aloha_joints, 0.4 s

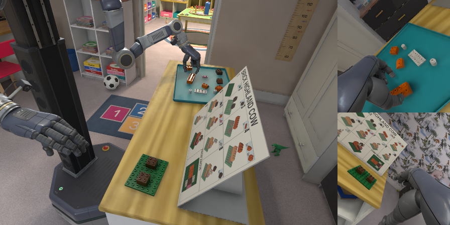R joints 107 87 -147 125 -76 -22 130, 345 -277 927, 43 8 -90, 85 30 44, 96, tips 15 -12 123, 21 106 124, 4 106 125, -13 107 122, -28 104 102. L joints 38 12 20 97 23 -82 -45, 376 478 859, 1 0 -100, -98 -20 -1, 27, tips 15 -18 125, 15 -76 125, 7 -44 74, -10 -40 66, -22 -39 60. Torso joints 629. Base. Camera 717 -455 1311, -35 71 -61, 88 48 6
[0.666, 0.204, 0.350, 1.700, 0.404, -1.434, -0.790, 0.28, 0.015, -0.018, 0.125, 0.015, -0.076, 0.125, 0.007, -0.044, 0.074, -0.010, -0.040, 0.066, -0.022, -0.039, 0.060, 1.867, 1.518, -2.558, 2.183, -1.326, -0.379, 2.266, 1.00, 0.015, -0.012, 0.123, 0.021, 0.106, 0.124, 0.004, 0.106, 0.125, -0.013, 0.107, 0.122, -0.028, 0.104, 0.102, 0.629, 0.000, 0.000, 0.000]

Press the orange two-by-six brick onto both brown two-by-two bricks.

[0.787, 0.267, 0.315, 1.568, 0.426, -1.406, -0.894, 0.28, 0.015, -0.018, 0.125, 0.015, -0.076, 0.125, 0.007, -0.044, 0.074, -0.010, -0.040, 0.065, -0.021, -0.039, 0.060, 1.867, 1.518, -2.557, 2.183, -1.325, -0.379, 2.266, 1.00, 0.015, -0.012, 0.123, 0.021, 0.106, 0.124, 0.004, 0.106, 0.125, -0.013, 0.107, 0.122, -0.028, 0.104, 0.102, 0.629, 0.000, 0.000, 0.000]
